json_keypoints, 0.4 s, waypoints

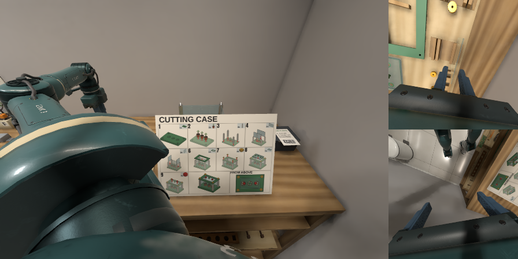R 329 -126 383, 0 0 -100, 0 100 0, 110. L 93 805 151, 0 1 -100, 58 82 0, 26. Base. Head 53 38. Camera 81 68 539, 47 62 -62, 80 -61 0
{"right": {"points": [329.1, -125.9, 503.2, 329.1, -190.8, 383.1, 329.1, -60.8, 383.2]}, "left": {"points": [93.3, 804.7, 270.9, 106.2, 824.2, 151.0, 79.6, 786.6, 150.9]}, "base": [0.0, 0.0, 0.000], "head": [0.920, 0.671]}

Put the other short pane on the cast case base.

{"right": {"points": [329.1, -125.6, 503.2, 329.1, -190.5, 383.2, 329.2, -60.5, 383.2]}, "left": {"points": [93.5, 805.5, 235.1, 106.4, 825.1, 115.2, 79.8, 787.4, 115.0]}, "base": [0.1, -0.1, -0.001]}
